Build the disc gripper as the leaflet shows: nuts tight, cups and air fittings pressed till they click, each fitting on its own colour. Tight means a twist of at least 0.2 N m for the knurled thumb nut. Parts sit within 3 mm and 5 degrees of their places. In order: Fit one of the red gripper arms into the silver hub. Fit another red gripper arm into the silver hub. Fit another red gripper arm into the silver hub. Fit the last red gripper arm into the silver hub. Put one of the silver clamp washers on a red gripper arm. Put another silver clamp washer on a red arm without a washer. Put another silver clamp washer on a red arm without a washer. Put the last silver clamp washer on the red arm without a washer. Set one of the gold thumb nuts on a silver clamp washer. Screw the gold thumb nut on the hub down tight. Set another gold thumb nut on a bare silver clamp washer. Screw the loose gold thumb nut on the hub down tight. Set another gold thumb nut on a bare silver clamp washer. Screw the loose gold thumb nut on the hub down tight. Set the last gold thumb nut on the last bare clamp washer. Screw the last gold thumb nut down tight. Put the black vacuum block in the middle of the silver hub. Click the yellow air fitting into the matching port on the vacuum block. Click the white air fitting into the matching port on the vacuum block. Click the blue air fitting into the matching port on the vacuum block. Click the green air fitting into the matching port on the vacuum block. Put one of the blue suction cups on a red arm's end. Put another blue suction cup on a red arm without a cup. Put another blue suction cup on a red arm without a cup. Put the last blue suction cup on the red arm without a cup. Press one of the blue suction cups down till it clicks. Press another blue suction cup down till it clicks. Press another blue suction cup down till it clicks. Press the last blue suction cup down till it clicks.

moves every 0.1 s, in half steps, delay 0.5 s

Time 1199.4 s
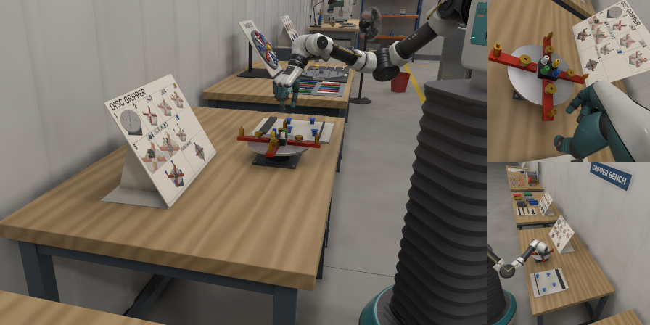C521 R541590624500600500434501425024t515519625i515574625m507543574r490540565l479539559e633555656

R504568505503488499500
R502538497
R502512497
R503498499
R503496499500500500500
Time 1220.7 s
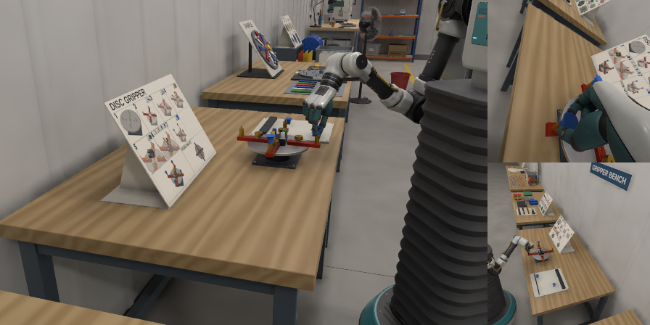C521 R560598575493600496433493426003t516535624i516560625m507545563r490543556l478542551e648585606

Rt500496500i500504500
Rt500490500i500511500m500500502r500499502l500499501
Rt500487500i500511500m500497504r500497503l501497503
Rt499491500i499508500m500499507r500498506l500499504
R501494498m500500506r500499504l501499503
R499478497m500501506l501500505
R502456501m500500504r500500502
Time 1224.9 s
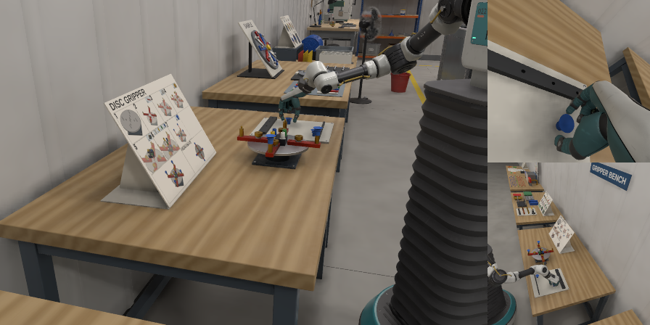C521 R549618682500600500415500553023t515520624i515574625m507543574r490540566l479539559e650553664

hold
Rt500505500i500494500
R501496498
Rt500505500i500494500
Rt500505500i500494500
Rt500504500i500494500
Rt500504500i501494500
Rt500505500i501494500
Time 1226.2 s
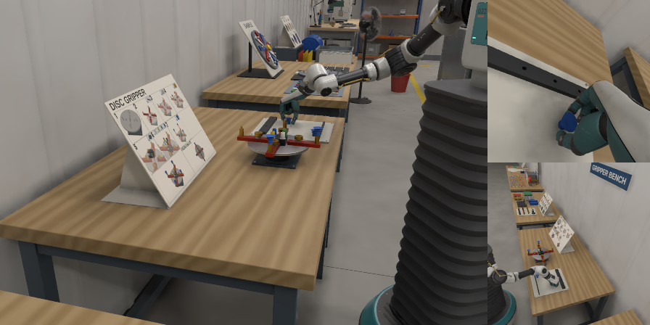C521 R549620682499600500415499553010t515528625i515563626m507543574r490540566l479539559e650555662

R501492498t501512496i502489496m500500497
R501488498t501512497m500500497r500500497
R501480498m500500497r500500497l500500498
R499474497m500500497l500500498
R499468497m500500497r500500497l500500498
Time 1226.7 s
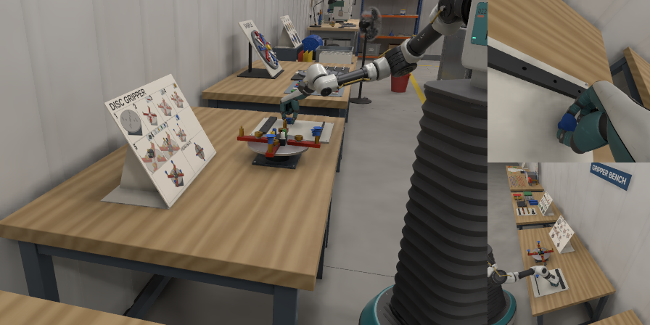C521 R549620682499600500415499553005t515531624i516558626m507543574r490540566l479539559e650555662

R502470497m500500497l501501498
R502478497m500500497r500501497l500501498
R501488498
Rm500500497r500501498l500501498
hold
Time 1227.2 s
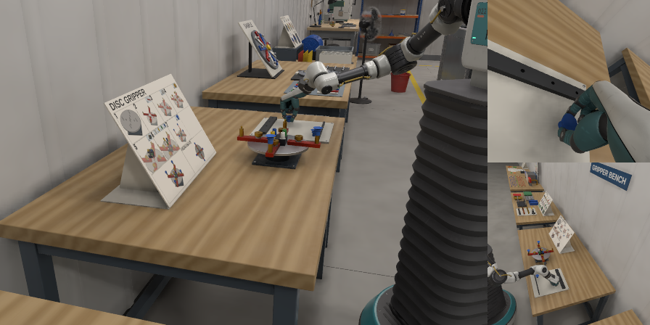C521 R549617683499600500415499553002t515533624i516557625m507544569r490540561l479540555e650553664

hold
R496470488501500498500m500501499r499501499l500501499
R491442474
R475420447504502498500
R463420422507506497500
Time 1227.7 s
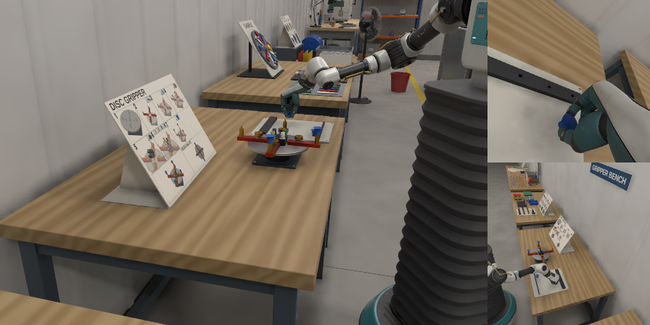C521 R549613682499600500416499553001t515533624i516557625m507544565r490541558l479541552e650549667

R444420407504510501500
R432424407502516504500
R420442408498520506500
R413464403496520507500
R413484396495516504500
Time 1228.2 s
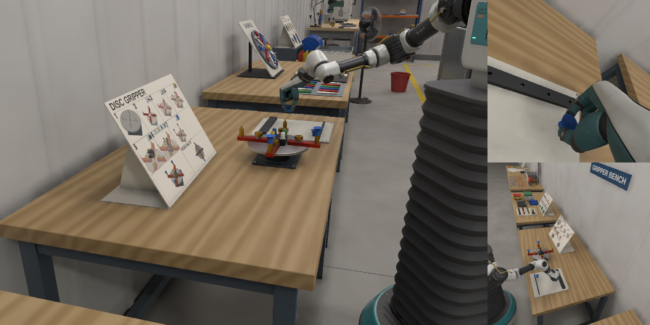C521 R547605678500600501416499554002t515534624i516557625m507545563r490542556l478542551e649545669

R419496391496510502500
R424500384497504501500t503510497r500501500
R432502382498498499500
R437500378501494498500
R443498376504490498500
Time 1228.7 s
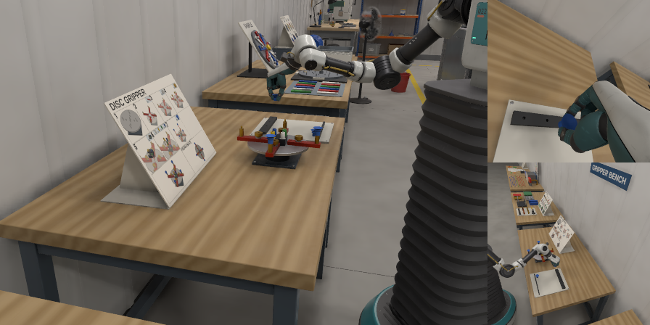C521 R530589655497600501424497565002t515534624i516557625m507545563r490542556l478542551e628565642

R450492373506486499500
R454490371506484499500
R462490376507482500500
R471494389507484500500
R483516424504488501500
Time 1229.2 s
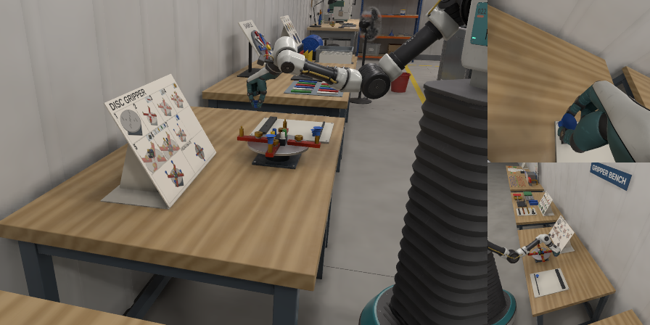C521 R512590627498600499425499567002t516534624i516557625m507545563r490543556l478542551e609564608

R494536462502494501500
R501534491
hold
hold
R503496499
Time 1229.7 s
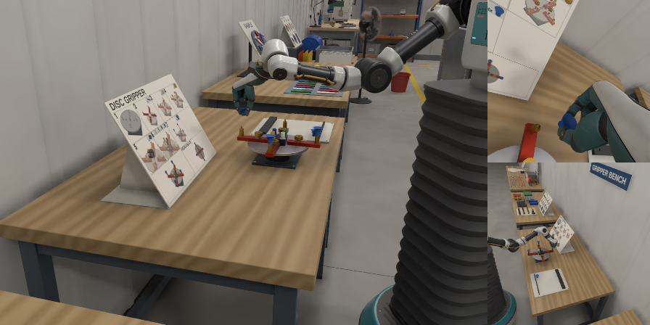C521 R501589597499600505417497556002t516534624i516557625m507545563r490543556l478542551e601555586

hold
R503498499
R504502501501498503500
R504504501
R504506501
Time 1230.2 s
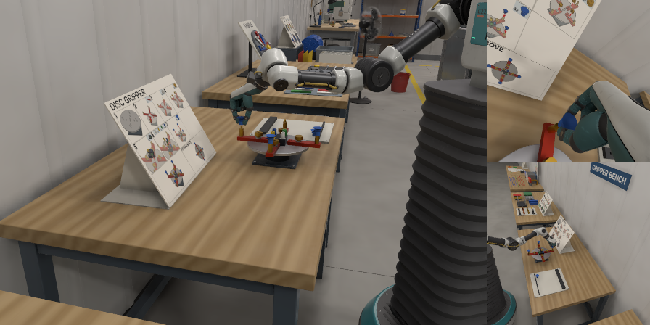C521 R500595592499600505416496554003t516533624i516557625m507545563r490543556l478542551e601555583

R503504499
R504506498
R502504497
R502506497
hold
hold
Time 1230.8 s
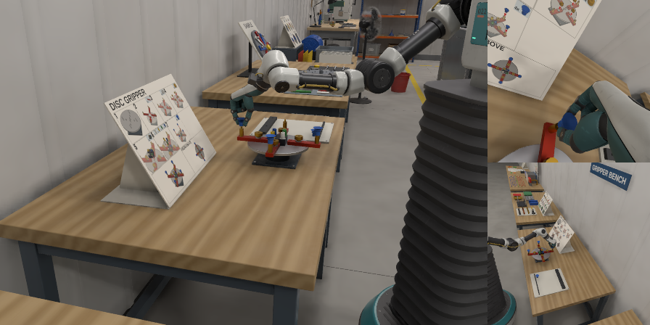C521 R500596592498600505415495553004t516532624i516558625m507545563r490543556l478542551e602556584

hold
hold
Rt500511497
R506496499
hold
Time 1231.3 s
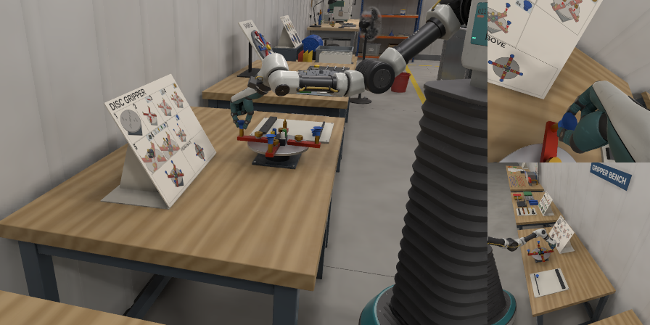C521 R500598592498600505415495553004t516532624i516558625m507545563r490543556l478542551e602556584

hold
hold
Rt501505499i501494499
Rt501500500i500499500
Rt500498500i500502500
Rt500496500i500504499
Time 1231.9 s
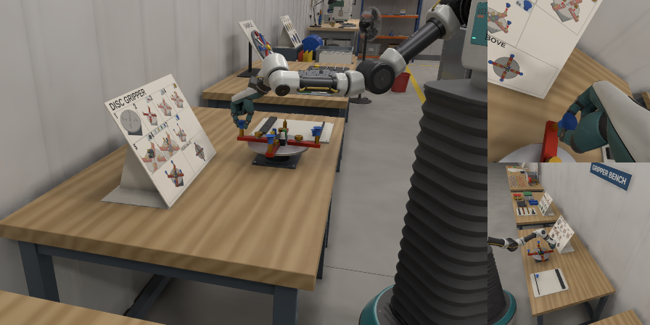C521 R500598592498600505415495553004t515532624i516558625m507545563r490543556l478542551e603556584

Rt499490500i499511500m500500502r500499502l500499501
Rt499489500i499514500m500500504r500499504l501498505
Rt500492500i499510500m500500506l500499503
R501492498t500497500m499500506r500499506l501498505
R501474498m499500506r500499505l500499504
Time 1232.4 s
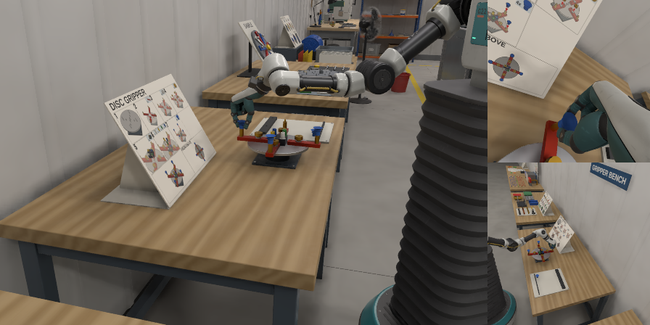C521 R500598592498600505415495553006t516531624i516560626m507545563r490543556l478542551e603556584

R502454504m500499505r500499505
R508440524498502499500r500500502l500500502
R516444552497502498500r500500501
R528470588492500497500
R539496618492496494500
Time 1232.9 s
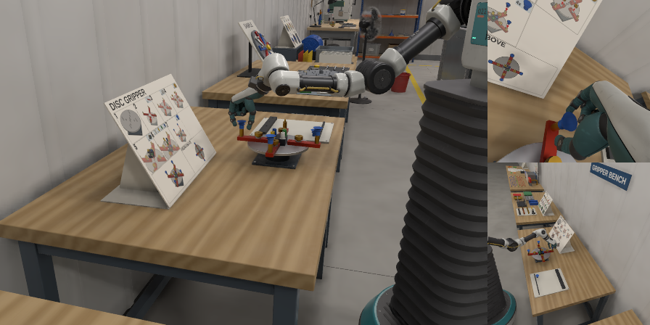C521 R500598592498600505415495553024t515520624i515574625m506545570r490541562l479540556e603556584

R549508631490492493500
R556504629493484493500
R568496622496472492500
R576490613499458490500
R581486590503446488500
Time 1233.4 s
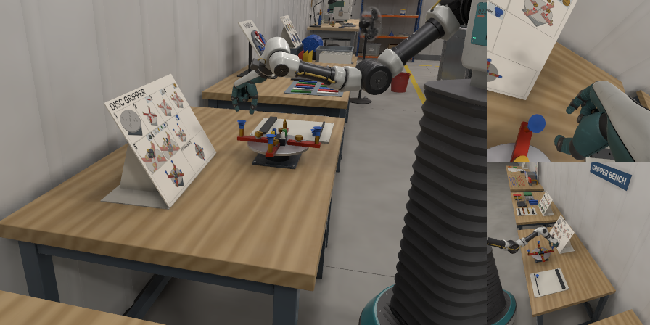C521 R503588605499600502416498553024t515520624i515574625m507544574r490541566l478539559e603558590

R585486567504438486500
R584490539506434484500
R581494523507432483500
R577500508505430482500
R574506501502432482500
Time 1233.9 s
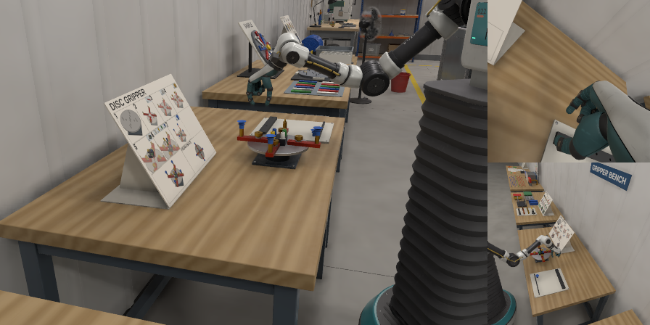C521 R518589635506600499406506533024t515520624i515574625m507544574r490541566l478539559e613565622

R574512494499432483500
R574516490498432484500
R574518487493432486500
R573522484490434486500
R572528483485434490500
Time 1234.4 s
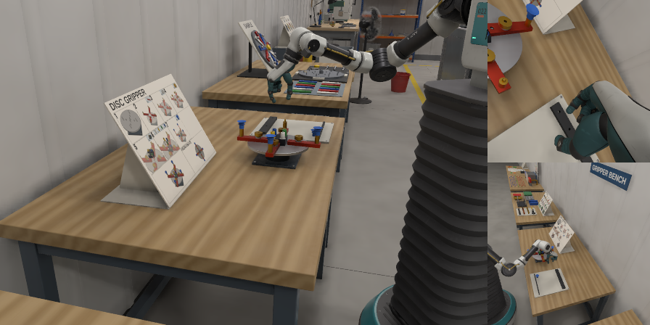C521 R538588644517598512404519478024t515520624i515574625m507544574r490541566l478539559e629557651

R570532485480434494500
R563534489474440499500
R554536495471446507500
R537542506470458516500
R521546516474470524500
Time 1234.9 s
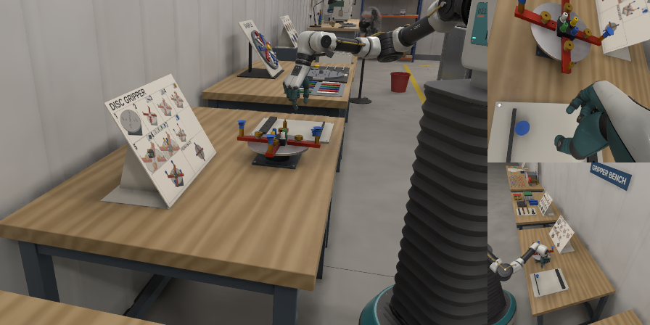C521 R557593642519596520435528429024t515520624i515574625m507544574r490541566l478539559e639543667

R509554516482484519500
R503556509491494511500
R501538498496498502500
hold
R499498497
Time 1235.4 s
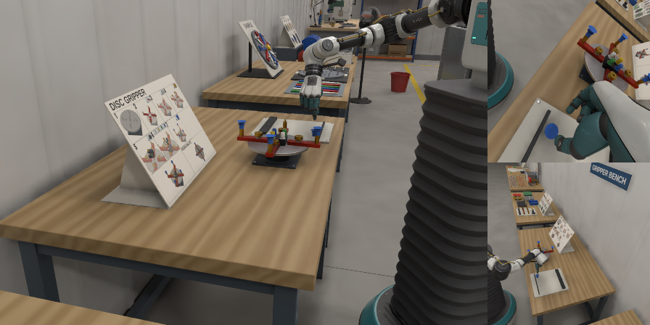C521 R569603641508600506474507404024t515520624i515574625m507544574r490541566l478539559e643528675

hold
hold
hold
hold
R500498500
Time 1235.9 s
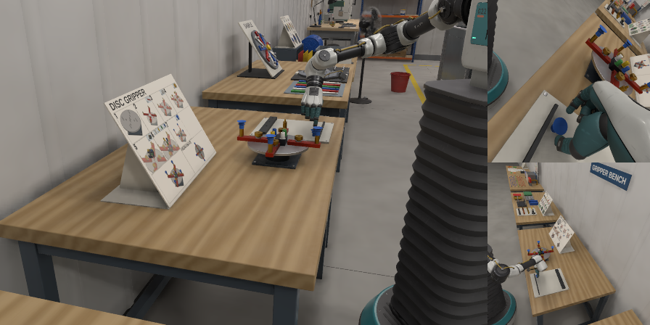C521 R570612642501600499479499402024t515520624i515574625m507544574r490541566l478539559e646536673

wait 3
R499510497502500501500
R498524496
R498532496
R499526497
R501518498
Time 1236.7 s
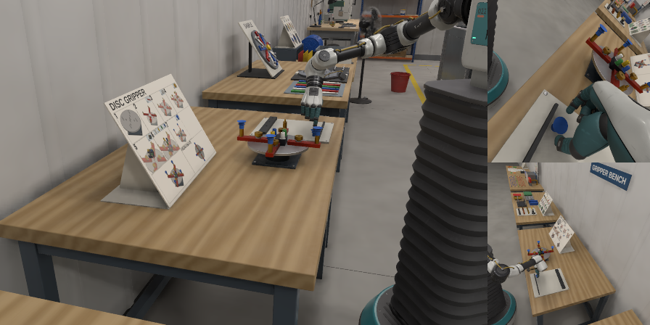C521 R570612642501600499479500402024t515520624i515574625m507544574r490541566l478539559e646536673

R501510498
R501504498
hold
hold
hold
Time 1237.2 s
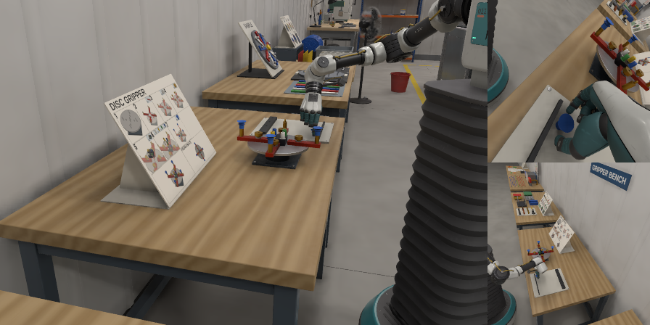C521 R569618642500600500479500402024t515520624i515574625m507544574r490541566l478539559e646544669

Rt500505500i500495500
hold
R502496497t500505500i500495500
Rt500504500i500495500
Rt500504500i500495500
Rt500504500i500495500
Rt500504500i500495500
